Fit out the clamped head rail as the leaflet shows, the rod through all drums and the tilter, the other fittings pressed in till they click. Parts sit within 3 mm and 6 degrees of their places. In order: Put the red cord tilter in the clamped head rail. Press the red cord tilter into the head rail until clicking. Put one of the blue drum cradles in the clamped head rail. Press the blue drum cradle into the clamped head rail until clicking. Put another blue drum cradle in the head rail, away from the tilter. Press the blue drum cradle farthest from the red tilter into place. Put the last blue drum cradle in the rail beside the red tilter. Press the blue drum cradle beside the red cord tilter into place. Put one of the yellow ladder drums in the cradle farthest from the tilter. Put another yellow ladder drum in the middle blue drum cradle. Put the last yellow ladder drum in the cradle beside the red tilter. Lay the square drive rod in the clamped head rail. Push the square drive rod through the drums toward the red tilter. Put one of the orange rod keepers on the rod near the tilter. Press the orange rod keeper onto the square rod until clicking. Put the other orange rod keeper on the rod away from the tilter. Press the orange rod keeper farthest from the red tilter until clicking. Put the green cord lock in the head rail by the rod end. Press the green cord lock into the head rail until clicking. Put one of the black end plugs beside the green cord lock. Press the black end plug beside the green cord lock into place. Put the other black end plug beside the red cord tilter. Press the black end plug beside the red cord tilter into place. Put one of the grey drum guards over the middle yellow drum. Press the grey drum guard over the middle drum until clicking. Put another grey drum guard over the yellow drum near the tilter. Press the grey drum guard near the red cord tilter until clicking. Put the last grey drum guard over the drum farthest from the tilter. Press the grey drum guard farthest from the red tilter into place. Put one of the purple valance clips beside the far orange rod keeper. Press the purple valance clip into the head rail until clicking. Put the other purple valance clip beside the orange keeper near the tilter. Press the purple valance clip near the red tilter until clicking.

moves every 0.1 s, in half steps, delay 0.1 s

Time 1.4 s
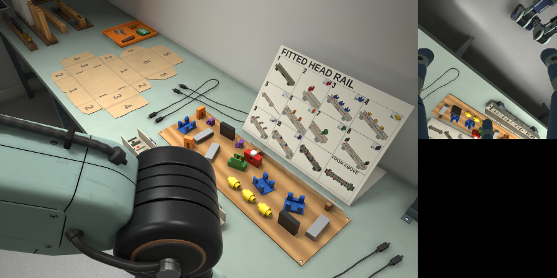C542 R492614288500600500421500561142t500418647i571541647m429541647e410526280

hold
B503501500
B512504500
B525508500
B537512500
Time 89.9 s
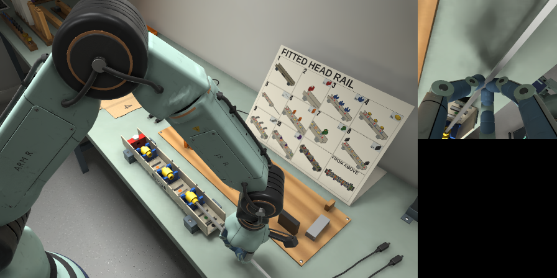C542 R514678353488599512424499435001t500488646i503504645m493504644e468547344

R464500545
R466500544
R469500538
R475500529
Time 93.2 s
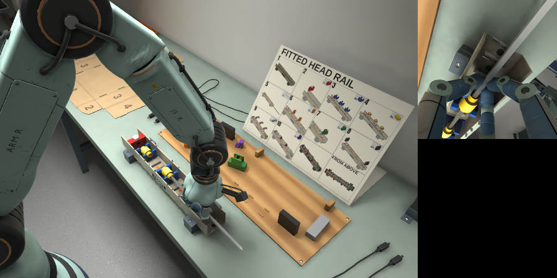C542 R492676379491599510423499436006t500486647i505505645m490506645e455540357

Rt500488500i518509501m492505502
Rt500487502i516510502m492506503
R500492500t500486504i514512503m491507503
R500472500t500485505i512512504m490507503
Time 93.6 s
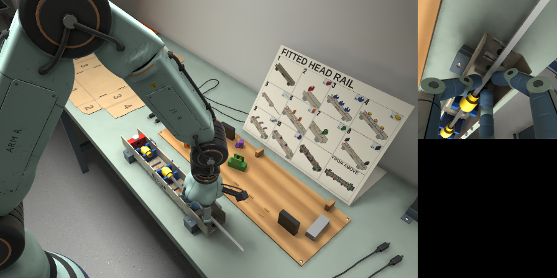C542 R492676379491599510423499436019t500483643i519505643m486507645e454540357

R510462487507496505500t500494503i501507502m499502500
R532464463520486512500t500511496i483493494m516491492
R551476442535476520500t500528487i465480481m532481479
R561490429549466525500t500536477i458476464m539477463
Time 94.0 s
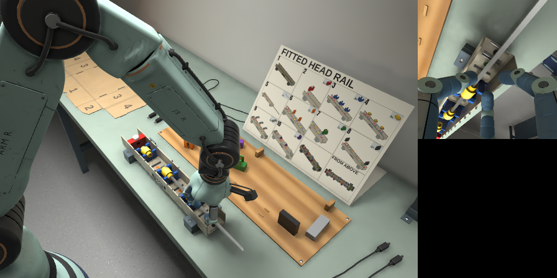C542 R498668372481596522430503429006t500487642i510506640m494504640e457539349

R567500424559462524500t500494503i505503504m492504505
R567504424565464522500t500487507i513509508m484510509
R564508427561470517500i512509508m485510509
R561514429553476514500
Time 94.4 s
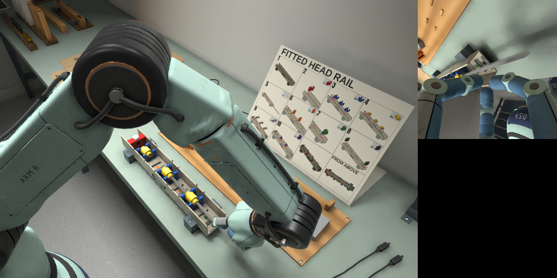C542 R512667357457573553448528419021t500480646i516509645m485508645e481558333

R543524446536484509500i503502502
R518534478
R500530500
R498516504500500500500
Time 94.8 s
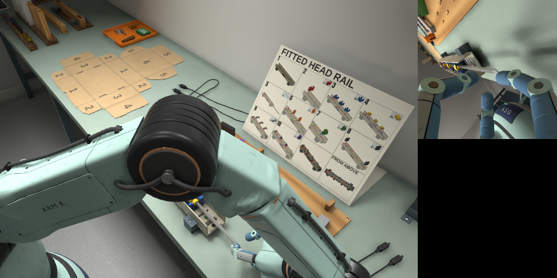C542 R517673350450562561452539421027t500478646i519511647m481511646e490572325

hold
hold
hold
R492500506
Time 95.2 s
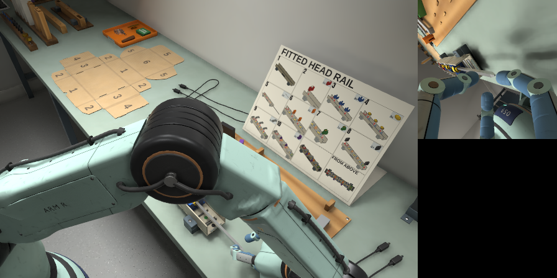C542 R518673350450562561452539421028t500478646i519511647m481511646e490572325

R486498514
R482498522
R479500528
R473500533
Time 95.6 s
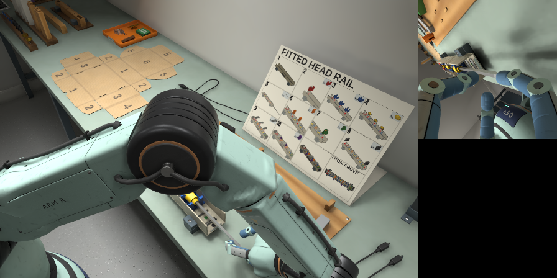C542 R514673354450562561452539421028t500478646i519511647m481511646e489569328

R466500541
R466500541
R470500535
R479500528
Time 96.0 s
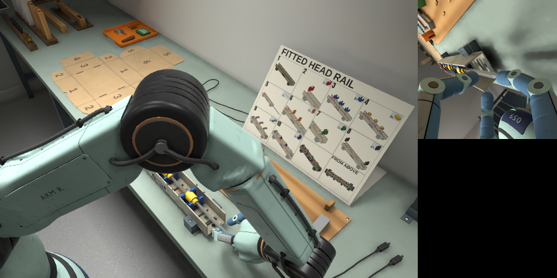C542 R506673363450562561452539421028t500478646i519511647m481511646e486565333

R485500520
R487500516
R487500516
R482500522
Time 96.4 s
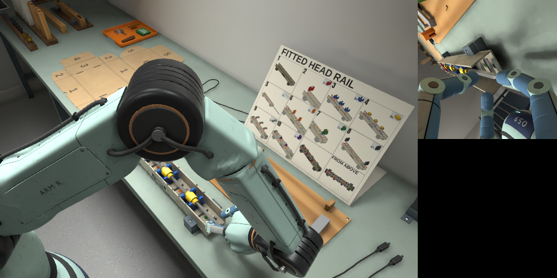C542 R503673367450562561452539421028t500478646i519511647m481511646e485564336

R474500532
R470500535
R470500535
R476500530
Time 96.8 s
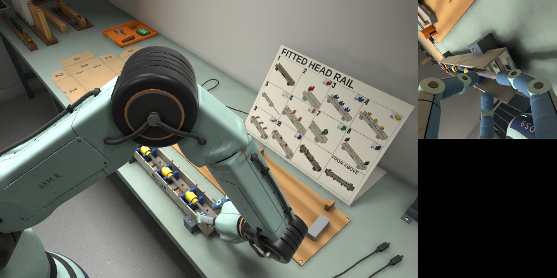C542 R498673373450562561452539421028t500478646i519511647m481511646e483562339

R482500522
R487500516
R490500513
R492500512
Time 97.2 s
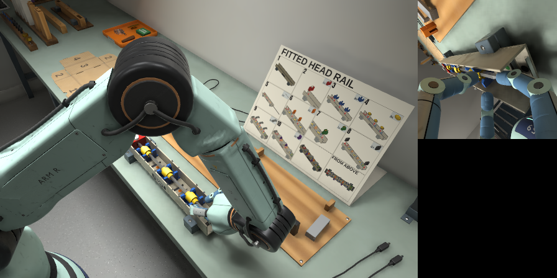C542 R494673378450562561452539421028t500478646i519511647m481511646e481560342

R492500509
R495500507
hold
hold
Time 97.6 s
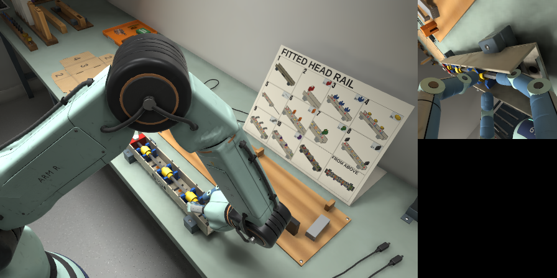C542 R493673380450562561452539421028t500478646i519511647m481511646e480560344

hold
hold
R495500504
R494500508502500499500
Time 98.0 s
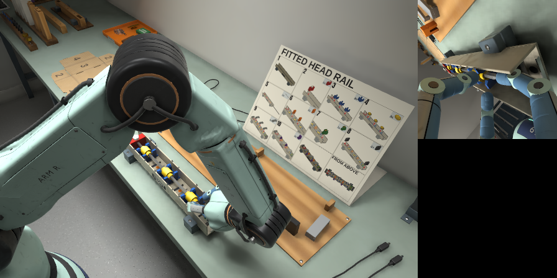C542 R493673380450562561452539421028t500478646i519511647m481511646e480560344

R494498508
R494498508
hold
hold
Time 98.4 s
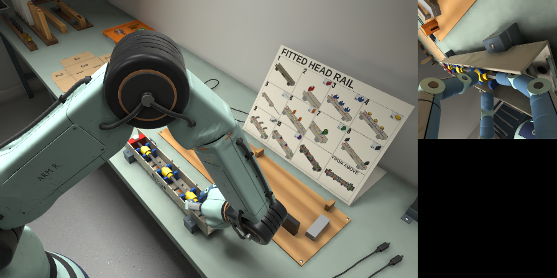C542 R491673382450562561453540422028t500478646i519511647m481511646e480559345

R500500500
hold
Rt500494500i505503500m495503500
R503496497t500482500i515509500m484509500
R505488493t500475500i522513500m478513500
R503468495
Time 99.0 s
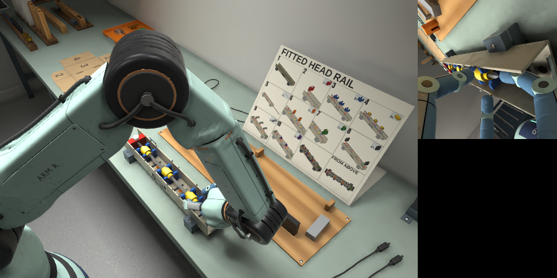C542 R492672381450561561452540422048t500467647i527516647m473516647e479559345

R495450504499500498500
R473448527497494490500
R447456552496486480500
R426472574494476471500
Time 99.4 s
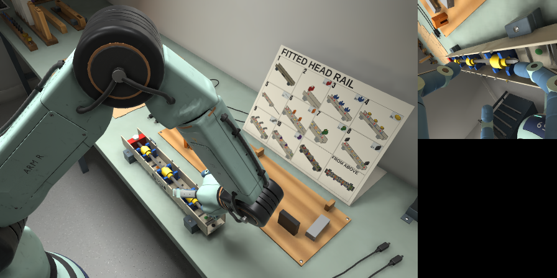C542 R488663385452565559457541420079t500452646i541524647m459524647e472551345

R414488584490468466500
R411496590487462462500
R407498592486458457500
R409498591485452460500
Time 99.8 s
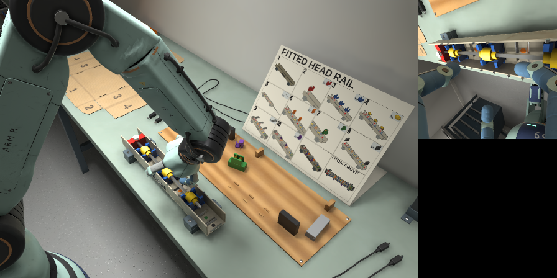C542 R469661403460582541491541409080t500452646i541524647m459524647e452539356

R409496591483450464500
R410498592482450468500
R407500592481450471500
R411506590481454477500
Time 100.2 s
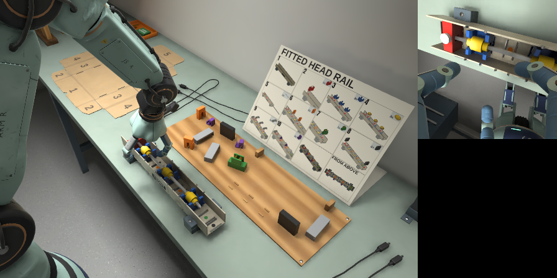C542 R449661422473595516536525410080t500452646i541524647m459524647e436534365

R419516580483462483500
R439536561487472490500
R462548536491482495500
R484544516496490498500
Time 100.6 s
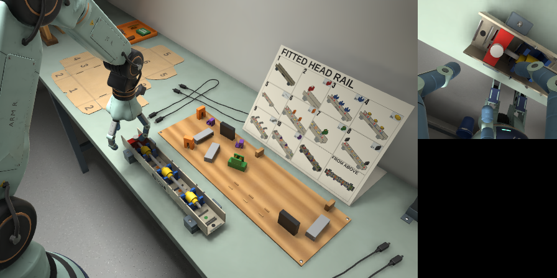C542 R433666437482598498560509421080t500452646i541524647m459524647e429540379

R495530504
R500520497
R502514499
R502510499
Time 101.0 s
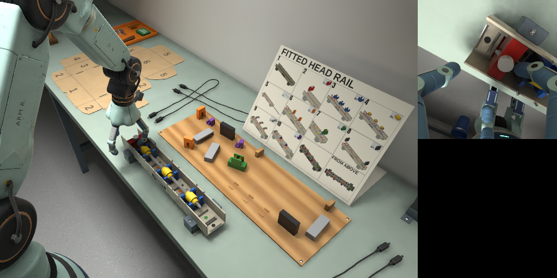C542 R432672438483599497563508422079t500452646i540524646m459524647e429545385

hold
Ri503501501
hold
R499506498t500506500i496497501m505497500
R499502498t500512500i490494501m510494500
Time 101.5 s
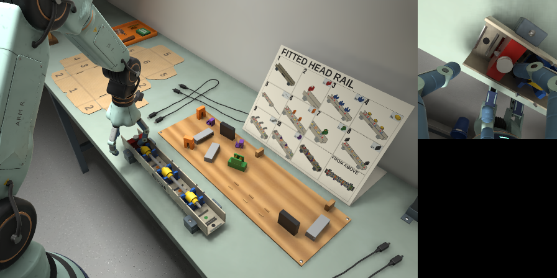C542 R432672438484599497563508422078t500452646i540523646m459524647e429545385

R499494498t500512500m510494500
R506474501500500503500t500512500i490494501m510494500
R518458503503496503500t500512500i490494500m510494500
R556466511509488508500t500512500i490494500m510494500
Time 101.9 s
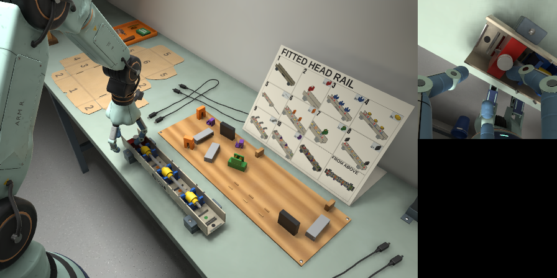C542 R433669439483599497563509423052t500467646i529517647m470517647e429543382

R592484520516478513500t500507500i494496500m510494500
R613496523521468516500t500510497i486492495m513492495
R618500524527464517500t500503500i496498500m504498500
R617504525528466515500t500511496i487493494m513493494
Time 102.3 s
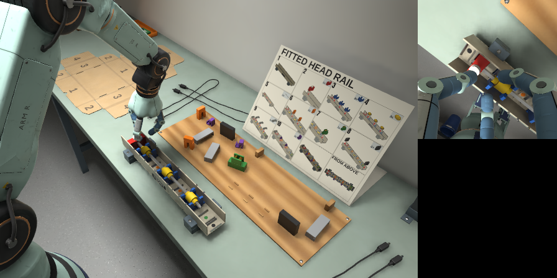C542 R450665443475597504573522435029t500477646i520511646m481511646e438546382

R610508523527468511500t500520490i477487485m524487485
R588518518522476508500t500497502i504502502m497502502
R561524512514486504500t500490505
R531518506507494502500
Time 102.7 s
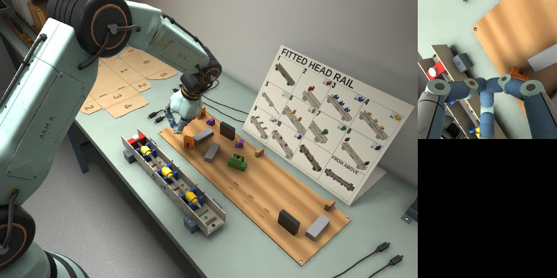C542 R473667448463592515582540459000t500490641i507503640m494503640e453557384

R508506504503498500500
hold
hold
R497512500499498498500
